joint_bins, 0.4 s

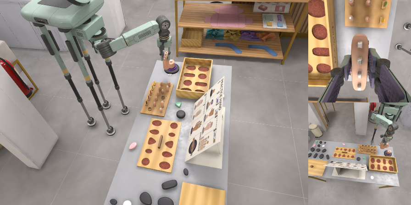R joints 46 116 -79 89 -64 100 124, 735 30 208, 0 0 -100, -97 -24 0, 28. Torso joints 614. Base. Camera 1274 -1027 1125, -36 55 -75, 89 44 -10

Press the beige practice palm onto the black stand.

114 128 128 130 129 127 144 31 128 128 128 128
